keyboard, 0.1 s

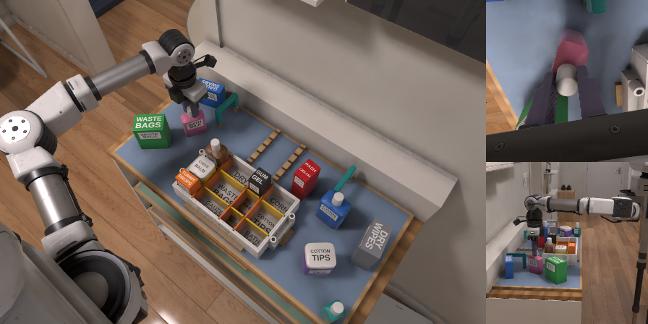R -166 791 636, 0 100 1, 79 1 -62, 22. Base. Camera 908, -2 86 51, 100 3 0

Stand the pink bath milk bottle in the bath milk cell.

> r12 x5
